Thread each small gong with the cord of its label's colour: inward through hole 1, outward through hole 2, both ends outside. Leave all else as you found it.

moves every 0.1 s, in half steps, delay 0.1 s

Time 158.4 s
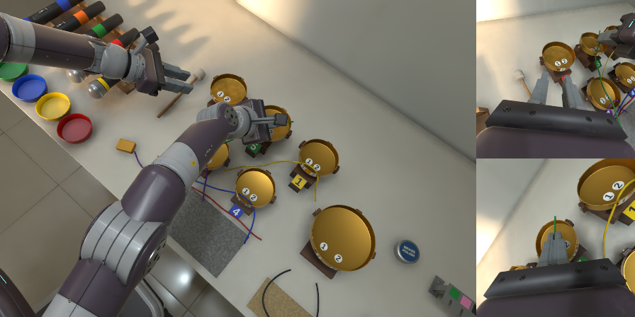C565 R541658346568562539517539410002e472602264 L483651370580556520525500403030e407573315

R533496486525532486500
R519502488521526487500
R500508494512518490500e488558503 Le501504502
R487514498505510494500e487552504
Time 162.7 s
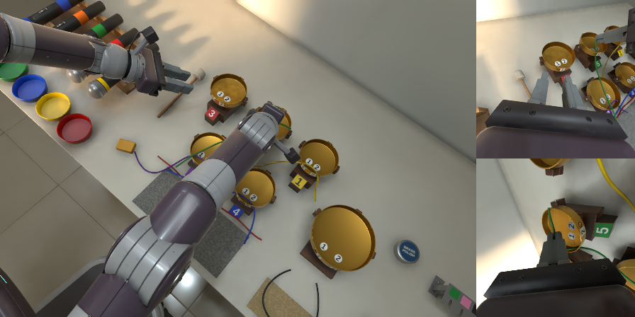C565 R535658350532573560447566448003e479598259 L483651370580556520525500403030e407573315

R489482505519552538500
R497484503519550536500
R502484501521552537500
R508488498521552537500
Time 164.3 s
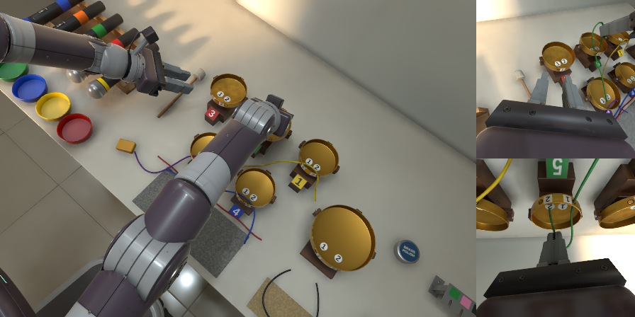C565 R538653350538574556413508548003e479601259 L483651370580556520525500403030e407573315

R507486504509500495500
R508482506508500493500
R503484495503500497500
R496490480495500504500
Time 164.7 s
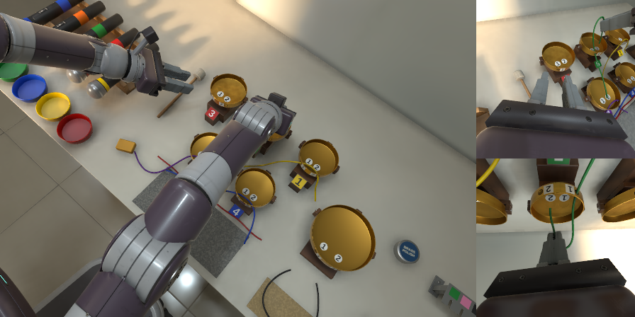C565 R540650351540569560413509549003e479599259 L483651370580556520525500403030e407573315

R491494469492500507500
R488496466491500505500
R489502468495500504500
R490508474
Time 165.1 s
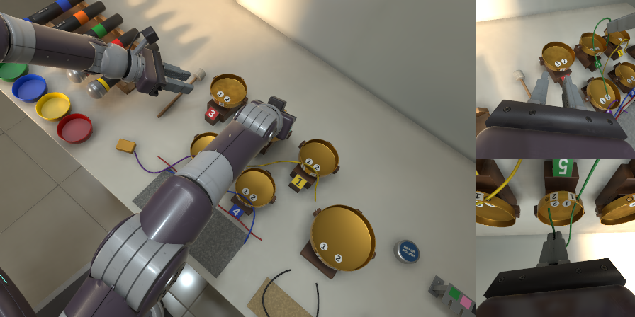C565 R538650346538573556413508548003e479591257 L483651370580556520525500403030e407573315

R494514481
R497518490
R499522496
R499526496
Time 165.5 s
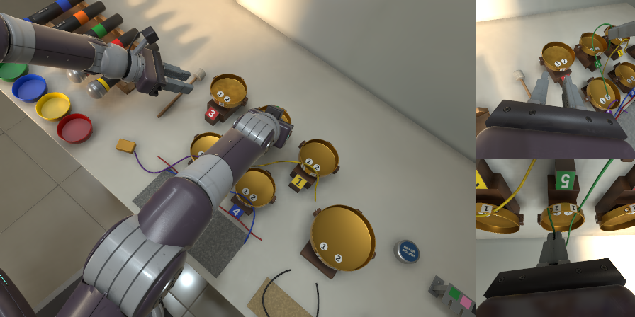C565 R538653343537574556413508548003e479587256 L483651370580556520525500403030e407573315

R499524496
R499524496
R498522494
R498518494
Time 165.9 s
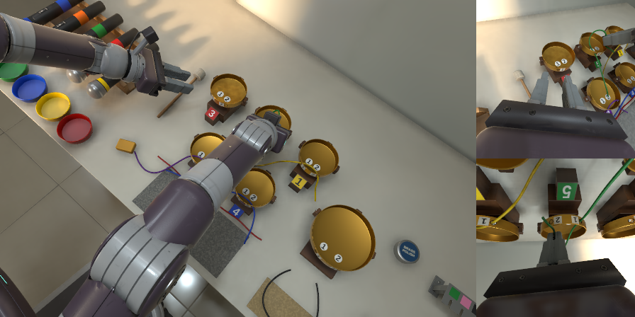C565 R538659343537574556413508548003e479590256 L483651370580556520525500403030e407573315

R498512494
R498508492
hold
hold
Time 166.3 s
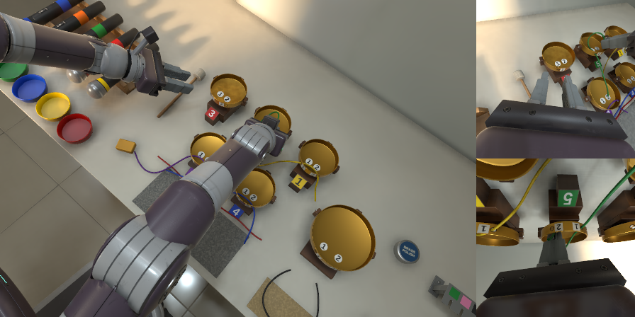C565 R537662342538574556413508548003e480591257 L483651370580556520525500403030e407573315

R500502500498500501500
R502502506
R504500513
R507496523
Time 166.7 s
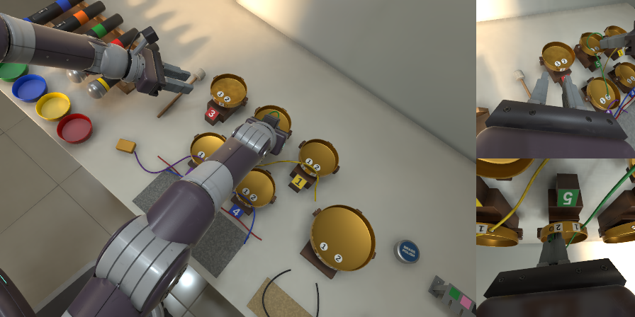C565 R538662343537574555413508548003e480593257 L483651370580556520525500403030e407573315

R508496527503500497500
R508494527509500495500
R507494523511500495500
R505492517510500493500
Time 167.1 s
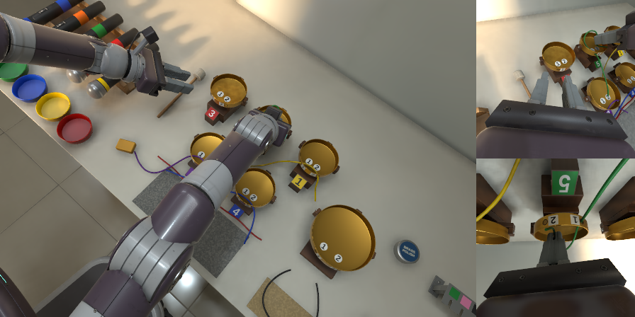C565 R540662350539571558413508549003e480606259 L483651370580556520525500403030e407573315

R502494508503500497500
R499494498
hold
hold
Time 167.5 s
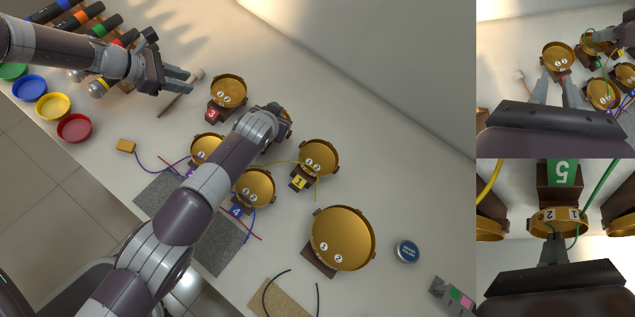C565 R541661352540570559413508549003e480611260 L483651370580556520525500403030e407573315

hold
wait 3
R496494495500504500500
R494492495500508500500
R492488494500512500500
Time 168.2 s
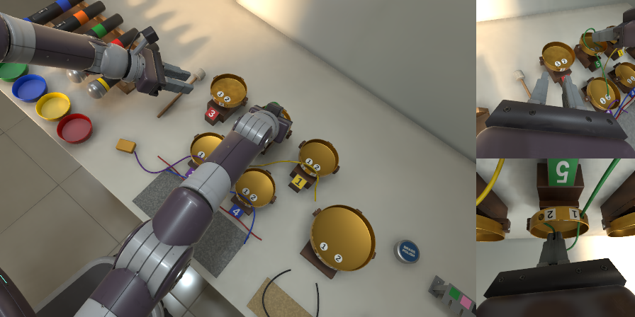C565 R541661352541570559414508550003e480610260 L483651370580556520525500403030e407573315

R491486492500516500500
R492486494500516500500
R494492495498512501500
hold
